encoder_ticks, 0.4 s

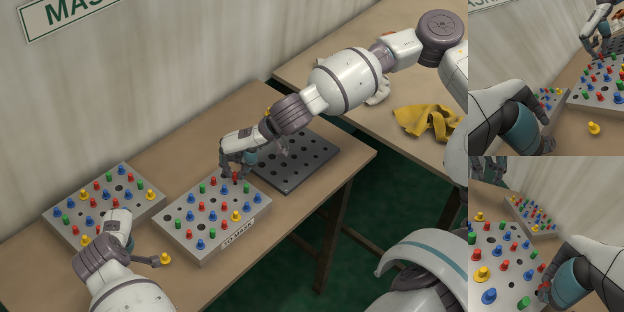R joints 141 18 -103 106 67 -52 59, 704 200 904, 4 4 -100, 75 66 6, 0, tips 22 44 153, 24 73 155, 8 54 84. L joints 77 101 -43 104 125 -41 -36, 649 567 944, 20 -12 -97, -84 49 -23, 11, tips 21 -36 153, 23 -80 155, 9 -54 93. Torso joints 284. Base. Camera -91 840 2031, 54 -43 -72, -61 -79 1
3652,2258,871,3258,2811,1459,2723,0,22,44,153,24,73,155,8,54,84,2919,3194,1559,3237,3466,1577,1634,11,21,-36,153,23,-80,155,9,-54,93,284,0,0,2048

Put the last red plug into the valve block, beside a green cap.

3647,2261,869,3261,2802,1461,2727,0,22,49,152,25,69,153,8,54,84,2919,3194,1559,3236,3466,1577,1634,11,21,-36,153,23,-80,154,8,-54,93,284,0,0,2048
